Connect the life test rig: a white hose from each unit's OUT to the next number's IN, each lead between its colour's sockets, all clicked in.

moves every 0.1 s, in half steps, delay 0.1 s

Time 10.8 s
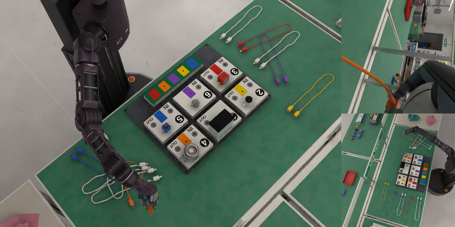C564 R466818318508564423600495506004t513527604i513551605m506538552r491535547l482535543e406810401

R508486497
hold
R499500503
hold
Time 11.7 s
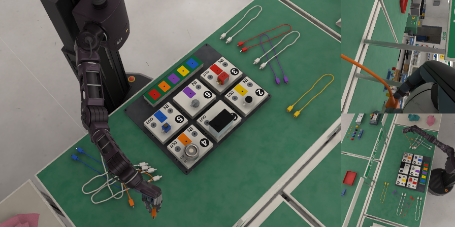C564 R468813315506563422600494502004t513527604i513551605m506538552r491535547l482535543e411806401

hold
hold
R499494503
R499480503e503482501
R501462504e501466502
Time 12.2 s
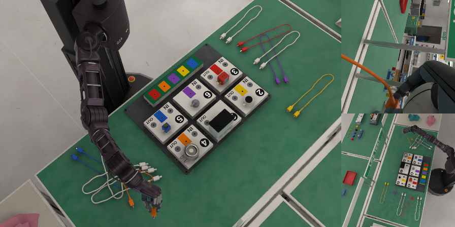C564 R468812315506563422600494502004t513527604i513551605m506538552r491535547l482535543e411806401

R499452506e500456500
R499454506e500456500
R499462503e500460500
R499476503e500474500
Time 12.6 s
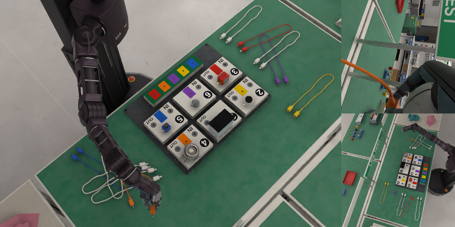C564 R468802315506563422600494502004t513527604i513551605m506538552r491535547l482535543e411796401

R499492503
hold
hold
hold
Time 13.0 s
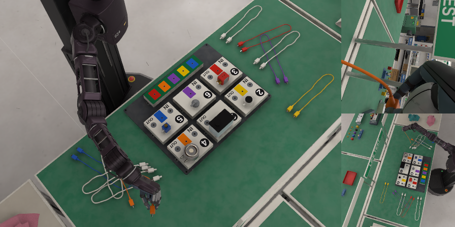C564 R468801315506563422600494502004t513527604i513551605m506538552r491535547l482535543e411795401

R501502504
R502526506
R509552510502502499500
R536564529510502493500
R567564549517502489500
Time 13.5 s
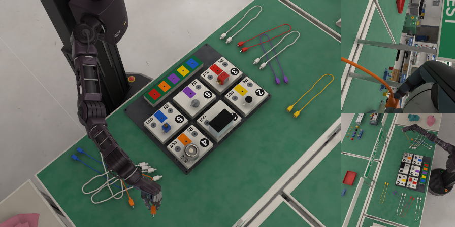C564 R470809316505564423600493501004t513527604i513551605m506538552r491535547l482535543e411801402

R581556566522504485500t500511497i502488496r500501499
R585550576526508485500
R582540582529510483500
R579530589530512480500
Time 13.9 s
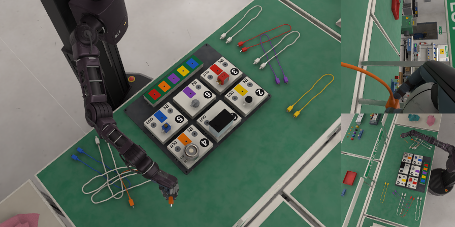C564 R487821331510575435598483495005t513527604i513551605m506538552r491536547l482535543e417810407

R571524592532516476500
R566522595535518474500
R557522595537522473500
R546520590538524474500
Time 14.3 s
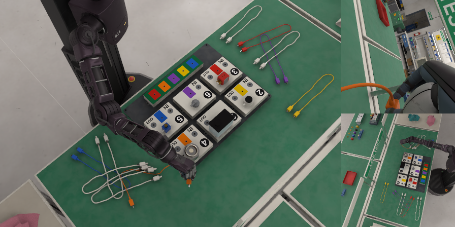C564 R502828351517587454593470477005t512527604i513551605m506538552r491536547l482535543e423820413

R534516583538526474500
R526510579537528473500
R516504574535530474500t503512496
R509500567535530474500
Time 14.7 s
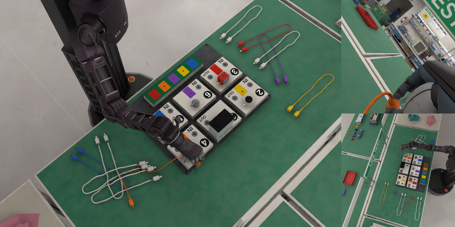C564 R509831369527593474579463451005t512527604i513551605m506538552r491536547l482535543e427829422

R500500560534532475500
R496500555535532477500
R490498550535534477500
R485498546534536475500
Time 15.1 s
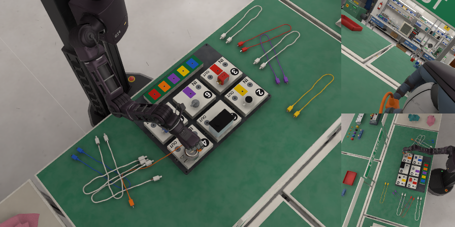C564 R510831382540591491558467425005t513527604i513551605m506538552r491536547l482535543e430837433

R477500542532538476500
R474502537532536479500e496526534
R475508531528534481500e467518501
R476516526524530482500e410492435
